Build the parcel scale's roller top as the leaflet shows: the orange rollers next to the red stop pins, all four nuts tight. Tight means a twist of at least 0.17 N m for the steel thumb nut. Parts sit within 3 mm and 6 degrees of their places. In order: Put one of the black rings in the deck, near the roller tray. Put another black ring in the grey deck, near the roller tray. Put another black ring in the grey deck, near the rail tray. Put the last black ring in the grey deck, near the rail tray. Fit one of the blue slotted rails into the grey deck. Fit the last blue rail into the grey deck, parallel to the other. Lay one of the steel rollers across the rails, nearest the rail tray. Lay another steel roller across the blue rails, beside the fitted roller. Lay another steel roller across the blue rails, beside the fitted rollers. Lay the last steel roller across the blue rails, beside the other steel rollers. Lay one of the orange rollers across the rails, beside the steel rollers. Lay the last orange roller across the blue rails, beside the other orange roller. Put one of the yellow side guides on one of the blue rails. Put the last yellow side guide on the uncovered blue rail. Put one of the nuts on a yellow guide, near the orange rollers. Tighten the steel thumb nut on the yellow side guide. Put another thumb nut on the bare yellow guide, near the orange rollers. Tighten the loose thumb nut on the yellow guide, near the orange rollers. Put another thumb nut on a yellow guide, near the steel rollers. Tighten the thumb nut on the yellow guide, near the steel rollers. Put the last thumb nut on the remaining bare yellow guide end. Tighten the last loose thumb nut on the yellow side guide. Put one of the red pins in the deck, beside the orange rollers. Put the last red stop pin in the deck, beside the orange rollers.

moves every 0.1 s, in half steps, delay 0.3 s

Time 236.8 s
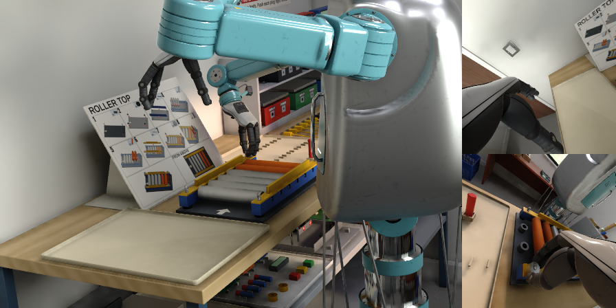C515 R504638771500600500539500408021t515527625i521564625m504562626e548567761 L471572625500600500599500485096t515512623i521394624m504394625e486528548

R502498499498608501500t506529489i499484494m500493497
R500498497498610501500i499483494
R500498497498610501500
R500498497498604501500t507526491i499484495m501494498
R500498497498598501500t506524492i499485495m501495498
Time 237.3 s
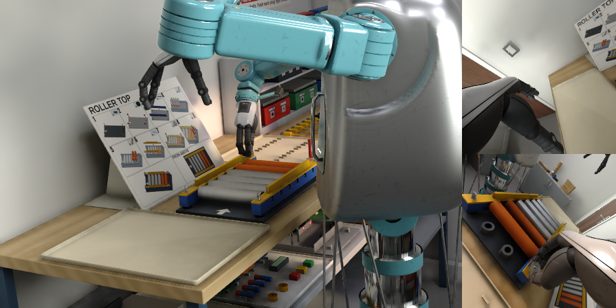C515 R504639772501600501451501413016t513531624i521563624m504560624e569559767 L471572625500600500599500485096t515512623i521394624m504394625e486528548

R500500497500584500500t506521493i499487496m501496498
R500498497501558502500t505518494i499489496
R500498497500536503500t505516495i499490497m500497499
R499500496498528501500t505515495i499489496
R499500496500526500500
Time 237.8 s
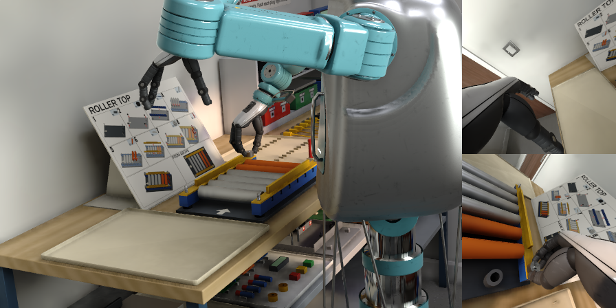C515 R504639772501600501405501470016t514531624i521563625m504561624e579547768 L471572625500600500599500485096t515512623i521394624m504394625e486528548

R499500496500526500500t505516495i499488496
R500500497500524500500t505519494i499486496m500495498e500494500
R499498496500524500500t505520493i499485495
R499498496500526500500
R499500496500532500500
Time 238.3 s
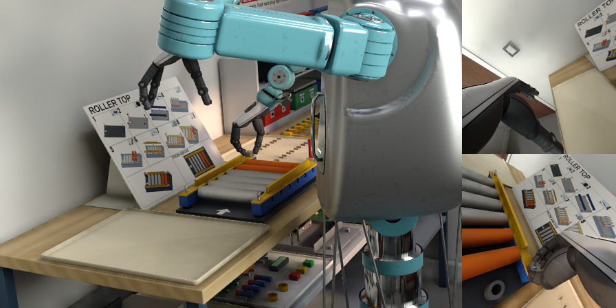C515 R504639772500600500400500495017t514531624i521564625m504561625e580543768 L471572625500600500599500485096t515512623i521394624m504394625e486528548

R499500496500536500500
R498498497500538500500
R498498497500538500500
R498498497501540502500
R498500497501552502500t504519494i500486495
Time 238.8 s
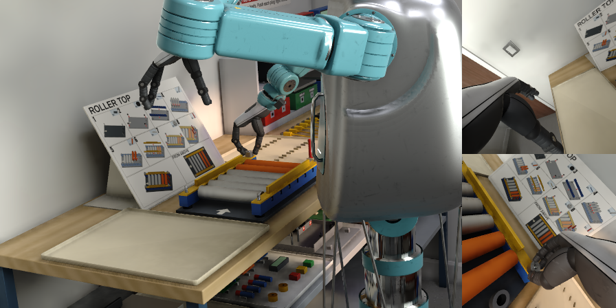C515 R504639772501600500403501523016t515531624i520564625m504561624e582543768 L471572625500600500599500485096t515512623i521394624m504394625e486528548

R498500497500578500500
R498498497500600500500
R496498498500608500500
R497498500502610499500e435554497
R497498500502610499500
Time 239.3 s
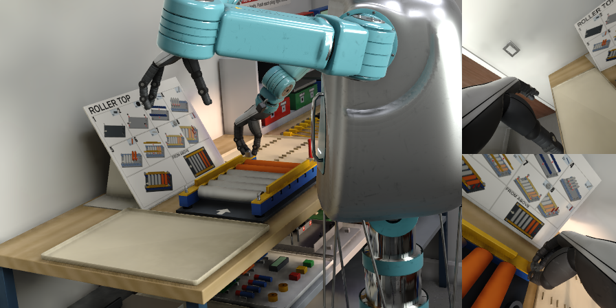C515 R504639772500600499435500576016t514531624i521564625m504560624e578549768 L471572625500600500599500485096t515512623i521394624m504394625e486528548

R497498500502610499500t505518494m501497498
R497498500502610499500
R497498500502590499500
R497498500502550499500
Rt504520493i499486495m500496499
